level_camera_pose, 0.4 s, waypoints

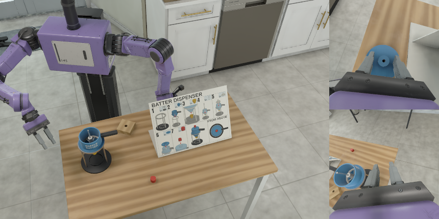R -495 1086 799, 50 68 -53, -72 -1 -69, 30. L 118 1343 1250, 61 76 24, 36 0 -93, 55. Base. Camera 2132, 0 74 68, 100 0 0
R376771450550568447428499431030 L529836563561576524536500407055 B500500500

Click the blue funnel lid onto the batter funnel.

L530835563561576524536500407000
